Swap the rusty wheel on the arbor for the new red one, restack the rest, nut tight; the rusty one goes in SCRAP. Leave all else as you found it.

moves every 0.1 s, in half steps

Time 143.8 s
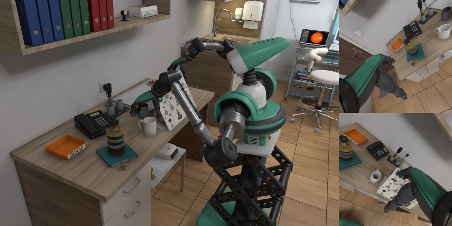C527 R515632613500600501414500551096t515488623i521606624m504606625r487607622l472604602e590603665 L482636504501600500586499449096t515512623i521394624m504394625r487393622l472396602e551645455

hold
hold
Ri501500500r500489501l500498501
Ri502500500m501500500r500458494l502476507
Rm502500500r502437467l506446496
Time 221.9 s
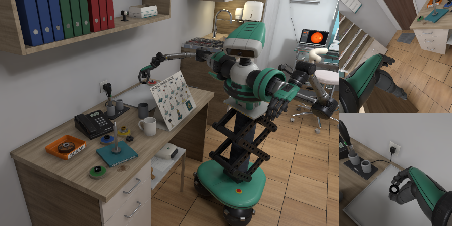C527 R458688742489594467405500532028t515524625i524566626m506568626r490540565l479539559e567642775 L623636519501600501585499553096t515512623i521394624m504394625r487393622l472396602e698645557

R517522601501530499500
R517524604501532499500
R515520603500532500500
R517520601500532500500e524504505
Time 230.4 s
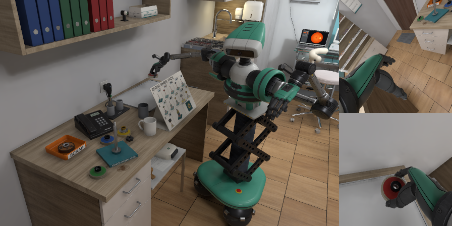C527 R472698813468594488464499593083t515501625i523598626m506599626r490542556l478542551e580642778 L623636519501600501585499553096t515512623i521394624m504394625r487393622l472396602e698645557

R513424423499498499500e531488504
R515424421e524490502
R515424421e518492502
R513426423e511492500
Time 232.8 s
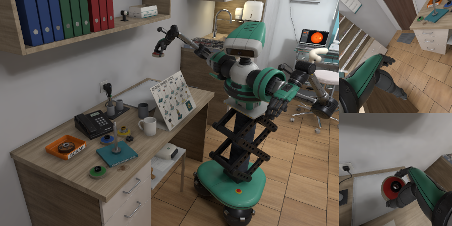C527 R484635748468594487464500593083t514501625i523598626m506599626r490543556l478542551e566634774 L622635519501600500585499552096t515512623i521394624m504394625r487393622l472396602e698645556

B509511493
B513515490
B517519487
B521523484
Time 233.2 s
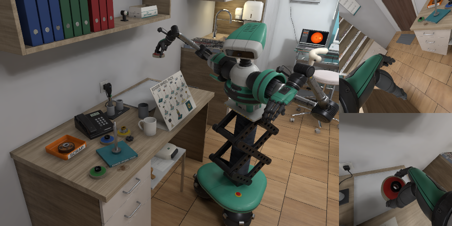C527 R485635743468594489467500594083t514501625i523598626m506599626r490543556l478542550e568634768 L616636509501600500587499550096t515512623i521394624m504394625r487393622l472396602e694645547

B525527481
R500498497 B528530478
B531534476
B534537474
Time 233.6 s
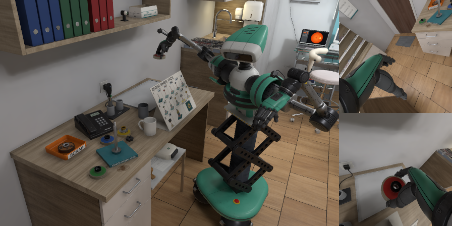C527 R486635735467594491474500596083t514501625i523598626m506599626r490543556l478542551e571634755 L601636493501600500590499543096t515512623i521394624m504394625r487393622l472396602e682645526

B536540472
B539543470
B542546468
B544547466
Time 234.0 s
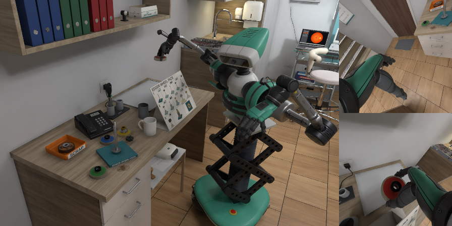C527 R488635723466594494483500599083t514501625i523598626m506599626r490543556l478542551e574634735 L580636471501600500594499535096t515512623i521394624m504394625r487393622l472396602e664645497

B546549465
B547551464
B548552463
B549552463
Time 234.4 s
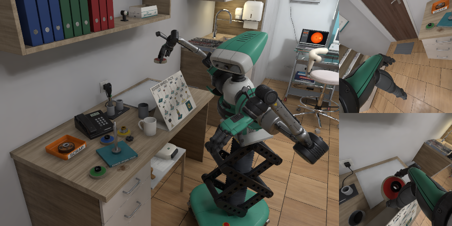C527 R489635709466594498494500600083t514501625i523598626m506599626r490543556l478542551e576634712 L552636448501600500597499524096t515512623i521394624m504394625r487393622l472396602e639645466

B550553462
B550553462
B549553462
B548552463
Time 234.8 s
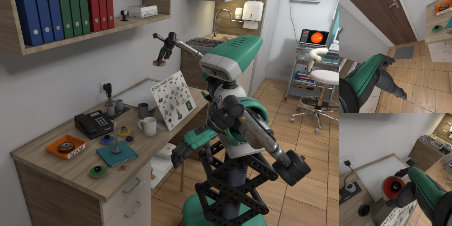C527 R487635694466594502505500600083t514501625i523598626m506599626r490543556l478542551e574634688 L520636428501600500599499513096t515512623i521394624m504394625r487393622l472396602e608645435

B548551464
Rt503533498i499480502m500485499 B547550465
B545549465
B543546467
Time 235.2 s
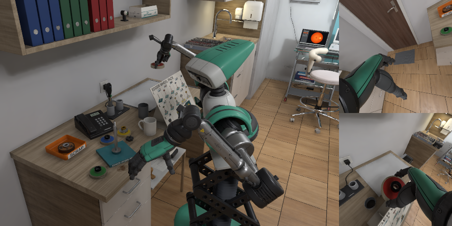C527 R485635681466594506516500599083t515500625i523598626m506599626r490543556l478542550e570634665 L488636413501600500600499502096t515512623i521394624m504394625r487393622l472396602e577645410

B541544469
B538542470
B536539472
B533536475
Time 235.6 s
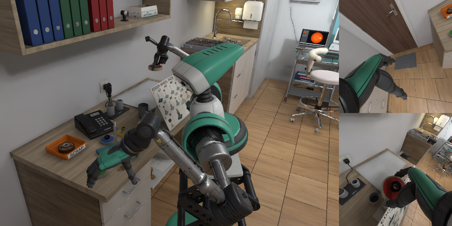C527 R481635670467594509525500597083t515500625i523598626m506599625r490543556l478542551e565634646 L461636403501600500600499493096t515512623i521394624m504394625r487393622l472396602e548645392

B530533477
B526529479
B523525482
B519522485
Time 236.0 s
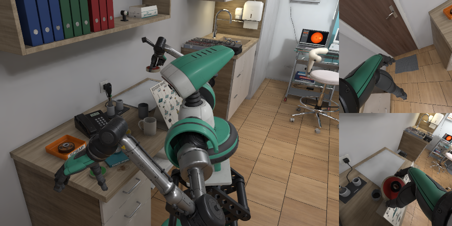C527 R479635663468594510531500595083t515500625i523598626m506599625r490543556l478542551e561634634 L443636398501600500599499487096t515512623i521394624m504394625r487393622l472396602e527645381

B515518488
B512513491
B508509494
B504505497
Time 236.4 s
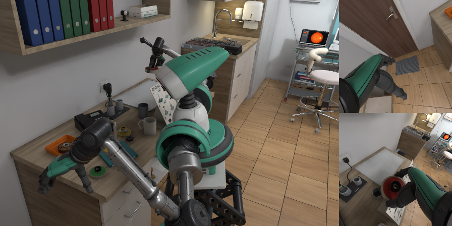C527 R477635660468594511533500594083t515500625i523598626m506599625r490543556l478542551e558634628 L435636396501600500599499485096t515512623i521394624m504394625r487393622l472396602e518645376

hold
hold
hold
hold
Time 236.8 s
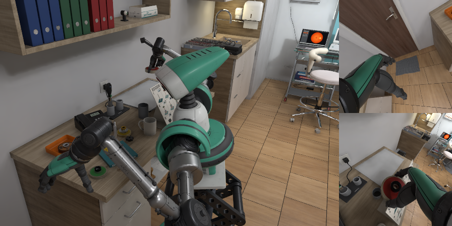C527 R478635660468594511533500594083t515500625i523598626m506599625r490543556l478542550e558634627 L435636396501600500599499485096t515512623i521394624m504394625r487393622l472396602e517645376

R499498496
R496500490500494500500
R492502480500486500500
R487506465500478500500
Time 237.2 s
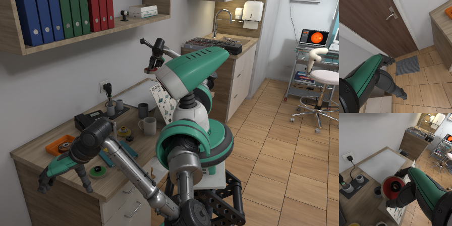C527 R476636657467594509526500597083t515501625i523598626m506599625r490543556l478542550e559635627 L435636396501600500599499485096t515512623i521394624m504394625r487393622l472396602e517645376

R481510452500472500500
R478512447500468500500
R478514444500464500500
R478514444500464500500
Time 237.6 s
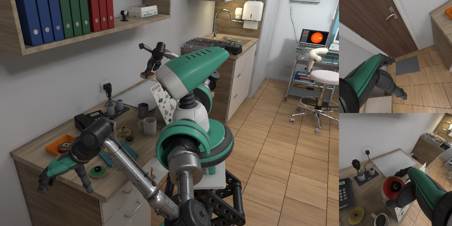C527 R471640645466594501501500600083t515500625i523598626m506599625r490543556l478542550e562635626 L435636396501600500599499485096t515512623i521394624m504394625r487393622l472396602e517645376

R477514445500464500500
R476514444500464500500t501533498i498479502m501485499e507512499
R476514444499466501500
R476512444499466501500
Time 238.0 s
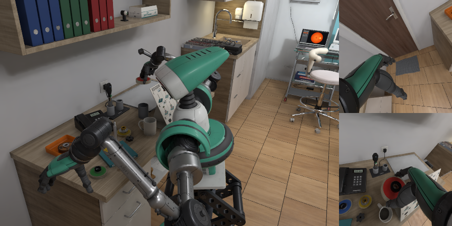C527 R465644633467594491475500597083t514500625i523597626m507598625r490543556l478542550e564636625 L435636396501600500599499485096t515512623i521394624m504394625r487393622l472396602e517645376

R477512445500464500500
R476514444500464500500
R476514444499464501500
R474514445499464501500
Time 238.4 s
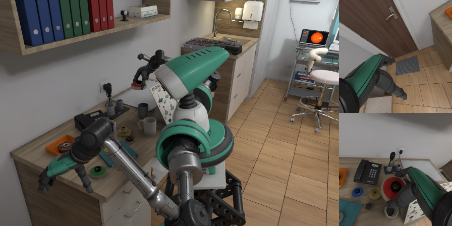C527 R460647620471594483449500586083t514500625i523597626m507598625r490543556l478542550e564637625 L435636396501600500599499485096t515512623i521394624m504394625r487393622l472396602e517645376

R475514447501466501500
R476514444500466500500
R476512444500464500500
R476514444499464501500e480506508
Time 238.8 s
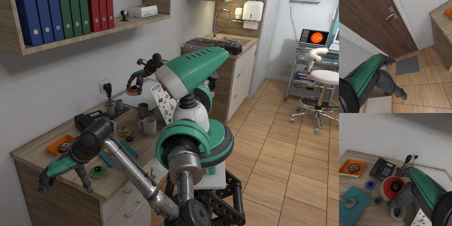C527 R455651608477594476428500570083t514500625i523597626m507598625r490543556l478542550e561636626 L435636396501600500599499485096t515512623i521394624m504394625r487393622l472396602e517645376

R474514445499466501500
R474512445500466500500
R474514445500464500500
R476514444499464501500
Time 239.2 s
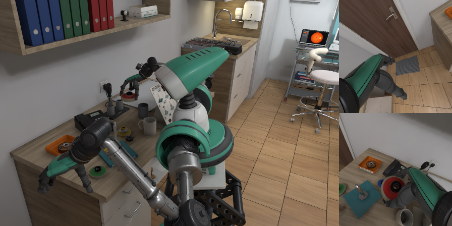C527 R449655595484594470412500548083t514500625i523597626m507598625r490543556l478542551e555637628 L435636396501600500599499485096t515512623i521394624m504394625r487393622l472396602e517645376

R476514444499466501500
R474514445501466501500
R474514445501464501500t503533498i499479502m500485500
R474512442499464501500
